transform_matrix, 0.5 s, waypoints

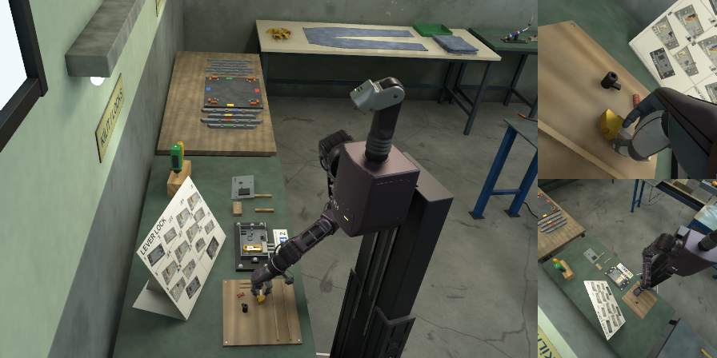R 290 -127 16, -7 2 -100, 95 -29 -7, 10, tips 13 23 104, 13 55 105, 5 37 62, -8 34 55, -18 33 50. Base. Camera 721 871 1270, -32 -75 -58, -94 34 7
matrix: 0.294 0.953 -0.068 0.290 0.956 -0.294 0.020 -0.127 -0.001 -0.071 -0.997 0.016; gripper: 0.010; thumb: 0.013 0.023 0.104; index: 0.013 0.055 0.105; middle: 0.005 0.037 0.062; ring: -0.008 0.034 0.055; little: -0.018 0.033 0.050
base: 0.000 0.000 0.000

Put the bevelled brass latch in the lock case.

matrix: 0.294 0.953 -0.068 0.290 0.956 -0.293 0.020 -0.127 -0.001 -0.071 -0.997 0.016; gripper: 0.000; thumb: 0.013 0.032 0.105; index: 0.014 0.047 0.106
